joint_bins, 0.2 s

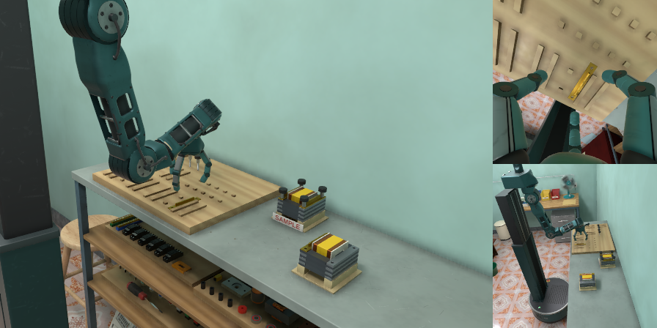R joints -12 8 105 47 -101 112, 397 166 102, -1 11 -99, 9 -99 -11, 98, tips 0 -57 152, 49 28 153, -50 29 152. Torso joints 803. Base. Camera -315 -943 665, 61 71 -36, 77 -64 5

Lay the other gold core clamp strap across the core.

123 122 131 127 133 128 170 128 128 128 128 128 128 128 128 128 128 128 128 128
